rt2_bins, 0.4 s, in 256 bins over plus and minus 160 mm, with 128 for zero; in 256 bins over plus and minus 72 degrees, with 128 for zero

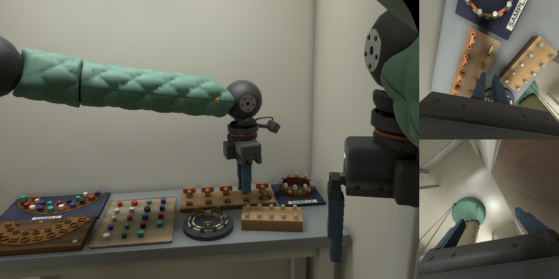R 354 -413 1017, 0 0 -100, 0 -100 0, 110. L 790 -174 882, 0 0 -100, -88 -48 0, 16. Base. Camera -13 -324 1256, 92 26 -30, 26 -96 -6

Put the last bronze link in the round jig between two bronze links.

0 128 128 128 128 128 128 0 150 99 125 128 128 111 219 128 128 128
